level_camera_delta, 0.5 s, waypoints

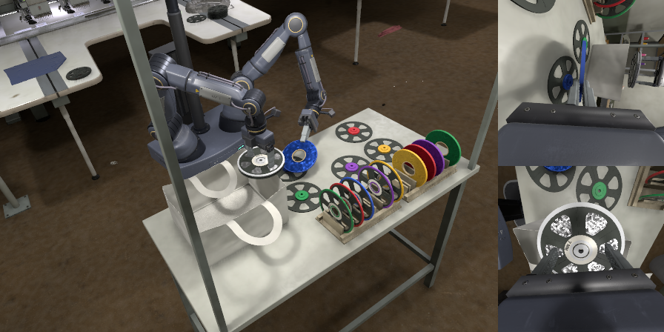R -56 845 1061, 1 100 0, 69 0 -72, 91. L 117 981 1326, -35 41 -84, -28 -90 -33, 6. Base. Camera 1051, -7 63 77, 99 11 0

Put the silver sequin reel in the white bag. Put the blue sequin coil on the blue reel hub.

R442500427500510500495 L453510493499504516498 B500500500
